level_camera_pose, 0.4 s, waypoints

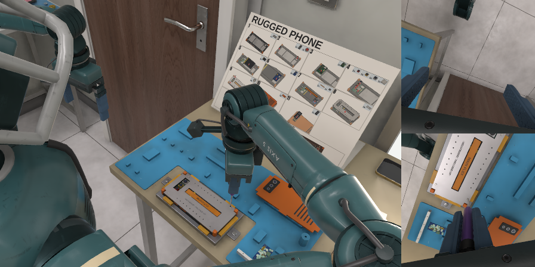R 86 547 439, 0 100 1, 5 -1 100, 14. L -263 513 644, -1 100 1, -84 -1 54, 110. Base. Camera 1495, 2 68 73, 100 -3 0
R521637360500600501505499600014 L434628411499600501416499554110 B500500500

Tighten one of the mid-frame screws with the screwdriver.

R522638360500600500578500562000
